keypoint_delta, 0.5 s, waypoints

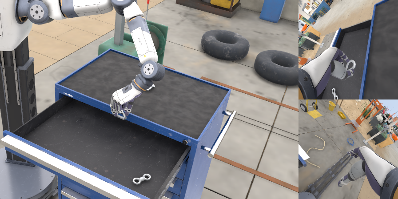R -600 637 1063, 0 100 0, -10 0 -99, 96, tips 15 -12 123, 21 106 124, 4 106 125, -13 107 122, -28 104 102. L -14 840 1158, 1 100 -1, 97 0 23, 16, tips 15 -25 124, 15 -68 125, 6 -44 67, -9 -40 59, -21 -41 54. Base. Camera 1835, 6 55 83, 99 -12 0

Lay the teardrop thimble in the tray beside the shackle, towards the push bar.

R500500500 L583477616483501485514500519t502479495i503520494m500499497r499499497l500499498 B500500500
